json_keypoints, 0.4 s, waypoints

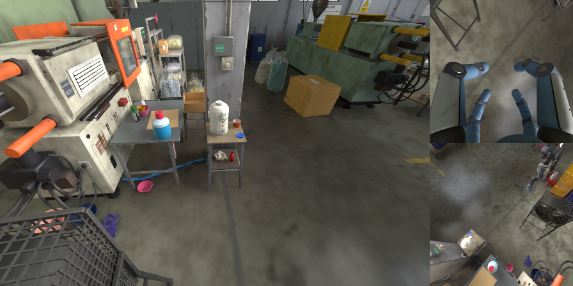R 308 -31 1004, 42 -4 -91, -1 -100 4, 67, tips 0 -41 147, 42 0 146, 0 42 146, -42 0 147. Base. Head -5 38. Camera 286 -8 1698, 78 -7 -62, -9 -100 0
{"arm": {"points": [257.3, -25.5, 1112.2, 308.7, 12.9, 1001.8, 307.6, -73.9, 1005.3], "thumb": [0.0, -41.3, 146.5], "index": [41.6, 0.2, 146.5], "middle": [-0.2, 41.6, 146.5], "ring": [-41.6, 0.0, 146.7]}, "base": [0.0, 0.0, 0.000], "head": [-0.092, 0.665]}

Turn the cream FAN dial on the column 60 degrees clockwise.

{"arm": {"points": [258.0, -25.2, 1112.4, 309.3, 13.4, 1002.0, 308.3, -73.6, 1005.5], "thumb": [0.0, -42.0, 146.4], "index": [42.0, 0.2, 146.4], "middle": [-0.2, 41.2, 146.4], "ring": [-41.3, 0.0, 146.7]}, "base": [100.9, -23.8, 0.000], "head": [-0.091, 0.666]}
